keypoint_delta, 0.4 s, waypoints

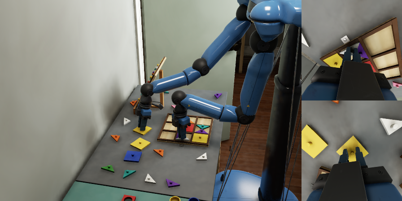R -95 1034 1580, -19 98 -7, -34 0 94, 25. L 119 1023 1464, 7 100 -2, -55 5 83, 10. Base. Camera 1858, -2 48 88, 100 4 0

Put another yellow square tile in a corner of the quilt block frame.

R501501500491500524508500476 L508503497491499497480502513 B500500500
